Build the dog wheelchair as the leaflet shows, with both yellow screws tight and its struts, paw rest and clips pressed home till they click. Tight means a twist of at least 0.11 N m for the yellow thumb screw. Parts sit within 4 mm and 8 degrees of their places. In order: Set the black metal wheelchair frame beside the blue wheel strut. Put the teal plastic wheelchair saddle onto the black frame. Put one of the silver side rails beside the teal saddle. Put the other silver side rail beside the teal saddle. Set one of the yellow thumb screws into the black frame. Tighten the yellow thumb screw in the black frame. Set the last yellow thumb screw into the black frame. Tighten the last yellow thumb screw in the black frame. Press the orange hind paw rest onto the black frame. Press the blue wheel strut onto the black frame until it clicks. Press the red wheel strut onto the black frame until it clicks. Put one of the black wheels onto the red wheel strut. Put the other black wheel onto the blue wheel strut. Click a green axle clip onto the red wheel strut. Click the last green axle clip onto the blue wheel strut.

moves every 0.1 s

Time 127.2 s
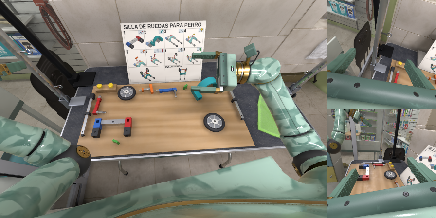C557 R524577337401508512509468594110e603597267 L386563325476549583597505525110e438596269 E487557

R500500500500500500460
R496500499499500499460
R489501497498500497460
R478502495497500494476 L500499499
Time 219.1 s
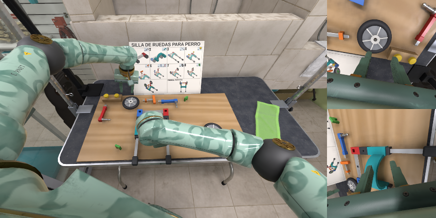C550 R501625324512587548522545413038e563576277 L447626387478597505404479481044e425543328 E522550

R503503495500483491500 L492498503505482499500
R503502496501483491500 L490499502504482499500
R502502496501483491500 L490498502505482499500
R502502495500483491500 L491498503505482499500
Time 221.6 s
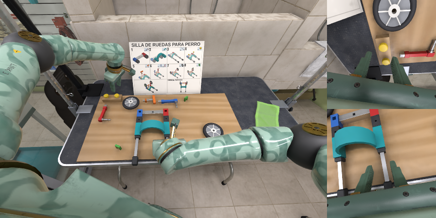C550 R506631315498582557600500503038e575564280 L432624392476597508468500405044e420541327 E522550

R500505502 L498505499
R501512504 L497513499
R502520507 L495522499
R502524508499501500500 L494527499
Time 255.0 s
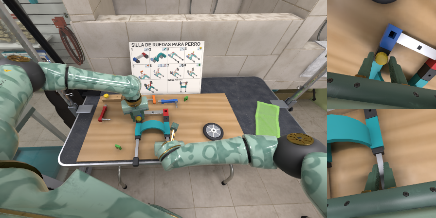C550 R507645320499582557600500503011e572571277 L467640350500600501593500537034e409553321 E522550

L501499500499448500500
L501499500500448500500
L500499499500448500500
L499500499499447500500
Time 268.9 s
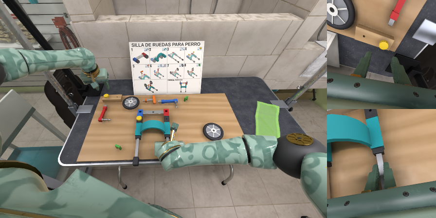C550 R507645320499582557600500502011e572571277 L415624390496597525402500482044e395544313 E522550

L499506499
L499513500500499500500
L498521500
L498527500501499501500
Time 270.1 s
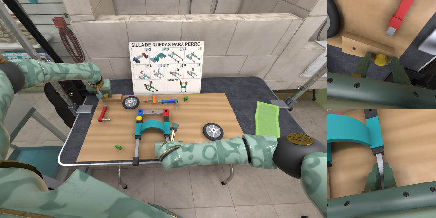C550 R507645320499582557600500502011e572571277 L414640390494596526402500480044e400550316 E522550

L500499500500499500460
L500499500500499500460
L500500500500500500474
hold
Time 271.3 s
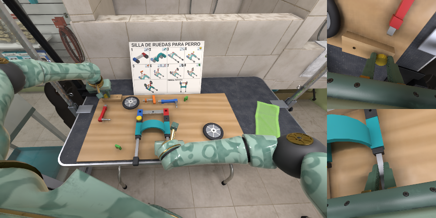C550 R507645321499582557600500502011e572571277 L414640391494596526402500480024e400551316 E522550

R499500501 L500498499
L500496500
L500493500
L500491500
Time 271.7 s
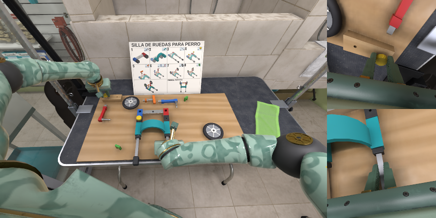C550 R507645321499582557600500502011e572571277 L414638390494596526402500480024e399550316 E522550

L500489500
L500488500
L501484499
L505480498500501500500
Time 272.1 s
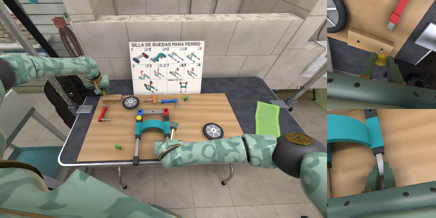C550 R507645321499582557600500502011e572571278 L414632390494596526402500480024e397547315 E522550

L515481494500504500500
L525485489500506500500
L537492483500508500500
L546498479499510500500
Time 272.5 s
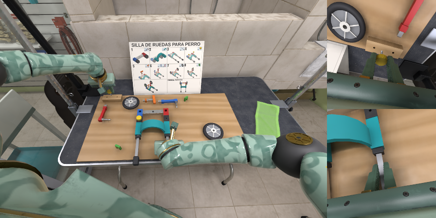C550 R507645321499582557600500502011e572571278 L427627385497596526401499490024e395544314 E522550

L551500477499511500500e508496506
L552501476500511499500e510496508
L551502476500511499500
L551502476499511499500
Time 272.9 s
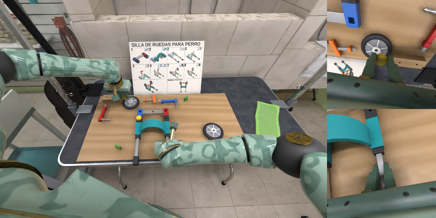C550 R507645321499582557600500502011e572571278 L449628375501596526400500507024e400543317 E522550

L551501477499511500500
L551501477500511500500
L551502476500511499500e524500513
L551502476500512499500
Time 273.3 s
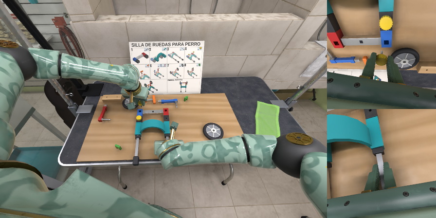C550 R507645321499582557600500502011e572571278 L472629365506597526403500523024e409544322 E522550

L551501476500512499500
L551502476500511500500
L549502477500510500500
L545501479500510499500
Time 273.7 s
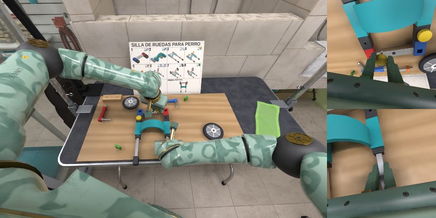C550 R507645321499582557600500502011e572571277 L494630356510596524408500539024e423546328 E522550

L533500484500508499500
L521500490500505500500
L510500495
hold
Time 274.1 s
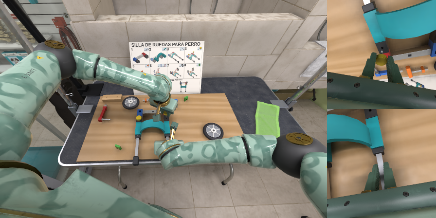C550 R507645321499582557600500502011e572571278 L502630352512596524410500544024e431547329 E522550

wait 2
L500500500
L501502500501500500500
L500504501502500499500
L500505501503500499500
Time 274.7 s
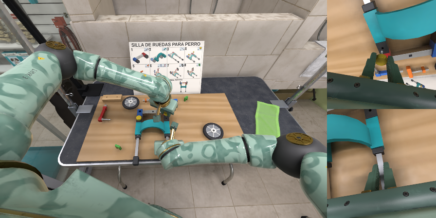C550 R507645321499582557600500502011e572571278 L502631353512596525410500544024e431548329 E522550

L500505500
L500504500502500500500
L500504501502500500500e504499501
L500505500e504499501
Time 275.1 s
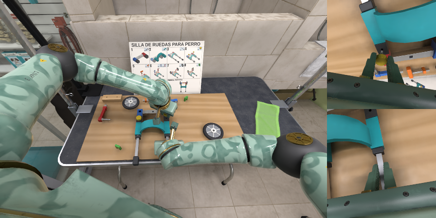C550 R507645321499582557600500502011e572571278 L502633353512595528410498544024e431549329 E522550

L500505500e502503500
L499505499
L500504500
L500505500
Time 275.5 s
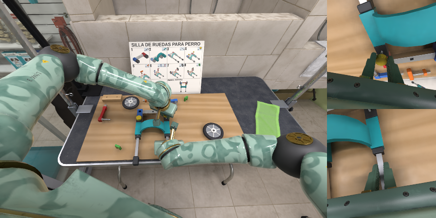C550 R507645321499582557600500502011e572571278 L502635353512595528410498544024e432550329 E522550

L500505499
L500505499
L500505499
L500505499
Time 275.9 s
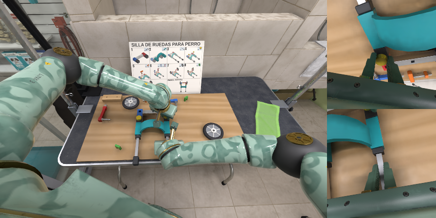C550 R507645321499582557600500502011e572571278 L502637353512595528410498544024e432551329 E522550

L500505499
L500505499
hold
L500499499500500500500
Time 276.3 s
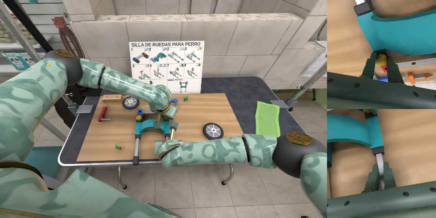C550 R507645321499582557600500502011e572571278 L502639353512595529410498544024e433552329 E522550

hold
hold
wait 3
L500499499500500500510
hold
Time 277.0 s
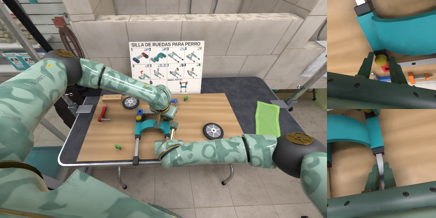C550 R507645321499582557600500502011e572571278 L502639353512595528410498544034e433552329 E522550

hold
L499500500
L499500500498500501500
L499501500493500504500
L500501500489500505500
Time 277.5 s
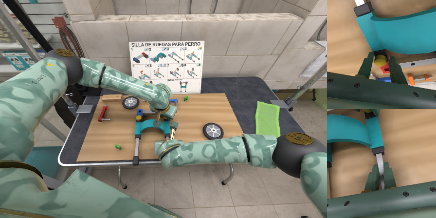C550 R507645321499582557600500502011e572571278 L502639353511596526410498544034e434552329 E522550

L501500500488500506500
L500499500488500506500
L500499500487500506500
L500500500489500505500
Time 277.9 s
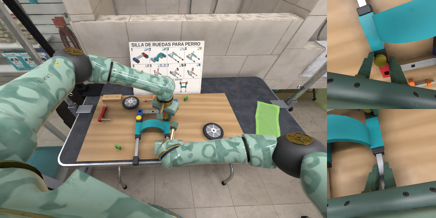C550 R507645321499582557600500502011e572571278 L502639353503600508410499544034e440552330 E522550

L500500499494500503500
hold
L500499500500500500500
hold
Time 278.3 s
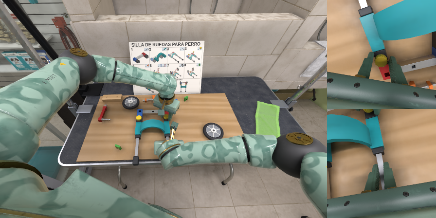C550 R507645321499582557600500502011e572571278 L502639353500600500411500545034e442552330 E522550

hold
L500500499500500500466
hold
hold
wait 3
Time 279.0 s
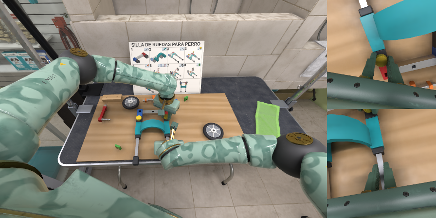C550 R507645321499582557600500502011e572571278 L502639353500600500411500545024e442552330 E522550

L500500500500507500500
L500500500500527500500
L500500500500545499500
L500500500500552499500
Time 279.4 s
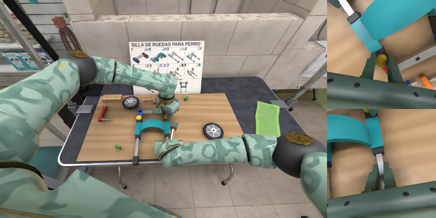C550 R507645321499582557600500502011e572571278 L502639353499600500426500567024e442554330 E522550

L500500499500553499500e498504499
L500500499500554499500
L501500498500554499500
L501500498500554499500
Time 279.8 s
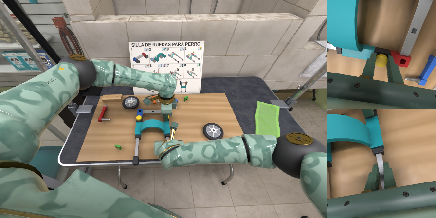C550 R507645321499582557600500502011e572571277 L502640353499600500506500600024e441556329 E522550

L501500498500554499500
L501500498500554499500
L501500498500554499500
L500500498500554499500e498503499
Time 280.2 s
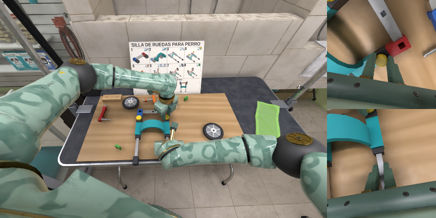C550 R507645320499582557600500502011e572571277 L502640354499600500569501572024e440559328 E522550

R500500501 L500500497500554499500
L500500497500554499500
L500500497499550499500
L500500498499536499500
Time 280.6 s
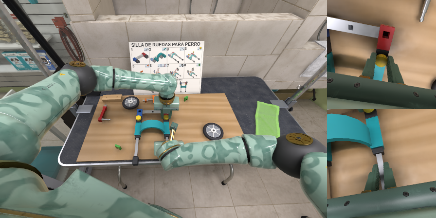C550 R506645320498582557600500503011e572571277 L502640353499600500600501492024e440561328 E522550

L500500498499524499500
L500500498500519499500
L500500498500518499500
L500500498499518499500
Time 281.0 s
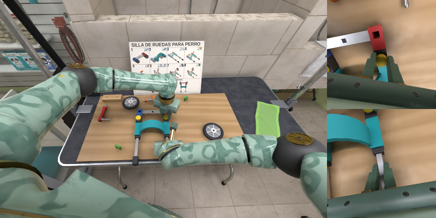C550 R506645320498583556600500503011e572571277 L502640353499600500592501461024e439562327 E522550

L500500498499522499500
L500500498499535499500
L499500498499547499500e498501500
L499500498499553499500
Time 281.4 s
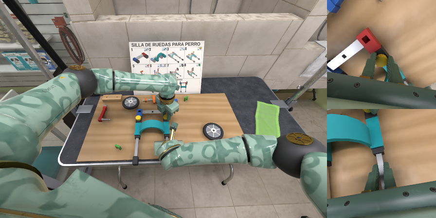C550 R506645320498583556600500503011e572571278 L502640353499600500561501421024e439563327 E522550

L499500499499547499500
L499500499499527499500
L499500499500509500500
hold
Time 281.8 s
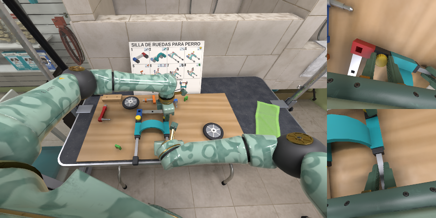C550 R506645320498583556600500503011e572571278 L502640353500600500521500402024e439563327 E522550

hold
L499500499499499500510
hold
hold
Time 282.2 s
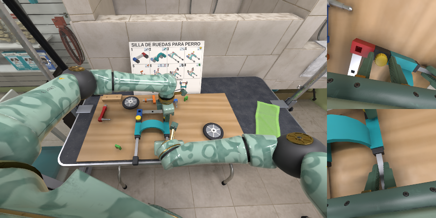C550 R507645320498583556600500503011e572571278 L502640353500600500521500402034e438564327 E522550

hold
L500500500500493500500
L500500500500474500500
L500499499500457500500
